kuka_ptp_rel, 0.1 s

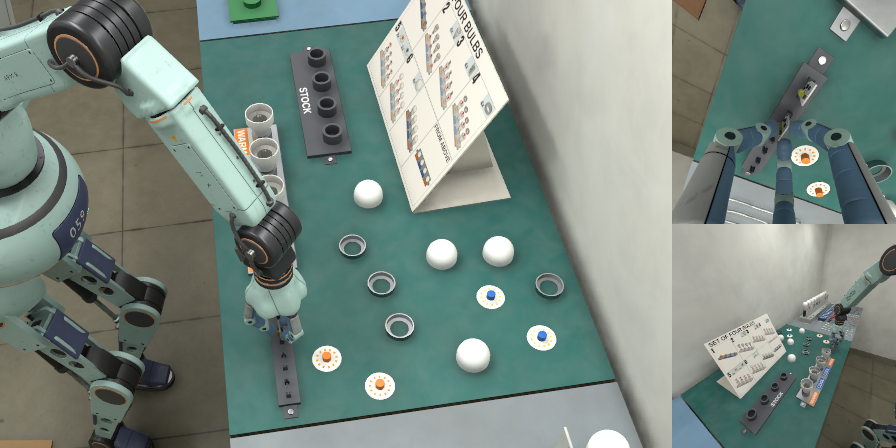R joints 20 42 95 4 36 -40, 482 -185 46, 0 0 -100, 96 30 0, 14, tips 0 -15 147, 13 8 146, -13 8 146. Torso joints 274. Base. Camera 710 -908 1265, -11 61 -78, 99 15 -2

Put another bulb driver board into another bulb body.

GRIP(8.9)
SET_thumb({thumb_x 0.0, thumb_y 6.1, thumb_z -1.0})
SET_index({index_x -2.6, index_y -1.6, index_z 0.3})
SET_middle({middle_x 3.7, middle_y -2.7, middle_z -0.1})
